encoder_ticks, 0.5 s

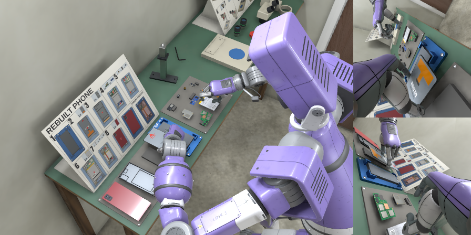R joints 38 65 -30 132 35 -31 14, 468 -151 65, 47 18 -87, 59 66 45, 25, tips 16 19 107, 16 75 107, 6 43 74, -10 40 66. L joints 80 54 -67 119 59 -43 -39, 510 90 45, 59 -1 -81, -1 100 -1, 47, tips 15 -4 124, 15 -89 125, 6 -44 68, -10 -41 61. Torso joints 408. Base. Camera 87 708 1159, 32 -52 -79, -85 -53 0
2480,2790,1706,3550,2448,1698,2206,25,16,19,107,16,75,107,6,43,74,-10,40,66,2961,2668,1285,3400,2717,1564,1610,47,15,-4,124,15,-89,125,6,-44,68,-10,-41,61,408,0,0,2048

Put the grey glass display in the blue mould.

2480,2790,1706,3550,2448,1699,2206,25,16,19,107,16,75,107,6,43,74,-10,40,66,2941,2534,1271,3372,2588,1510,1694,32,15,-9,124,15,-85,126,6,-44,69,-10,-41,61,408,0,0,2048
